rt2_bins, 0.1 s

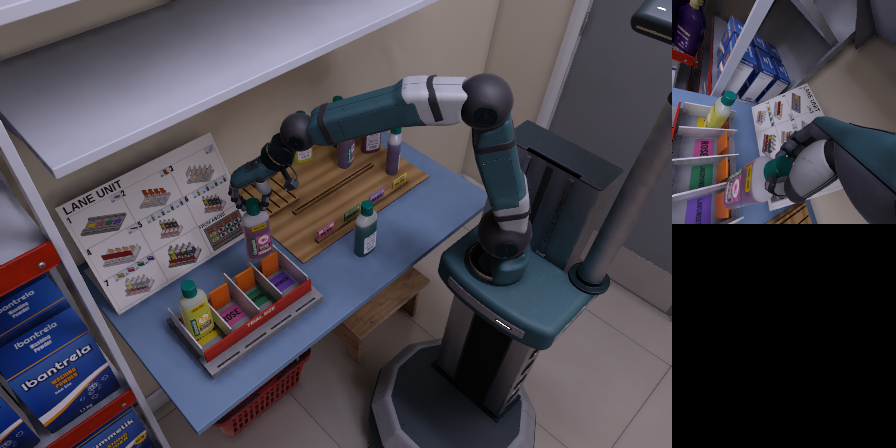R 422 -427 1139, -4 -3 -100, 68 -73 0, 24, tips 16 26 125, 21 66 125, 4 65 126. Base. Camera 897 355 2022, -47 -50 -72, -74 68 1

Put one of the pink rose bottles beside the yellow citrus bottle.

0 147 133 126 128 129 137 229 128 128 128 128 128 128 128 128 128 128 128 128
